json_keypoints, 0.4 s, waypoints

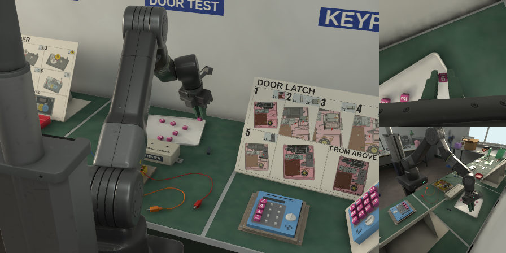R 790 -8 838, 36 -12 -93, -36 -93 -2, 16. Base. Camera -589 -344 1562, 85 23 -48, 27 -96 1
{"arm": {"points": [747.1, 6.6, 949.1, 796.4, 8.5, 838.3, 783.5, -24.8, 837.7]}, "base": [0.0, 0.0, 0.000]}

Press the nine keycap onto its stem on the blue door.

{"arm": {"points": [684.9, -31.6, 976.1, 733.9, -31.9, 866.1, 720.5, -46.2, 862.0]}}
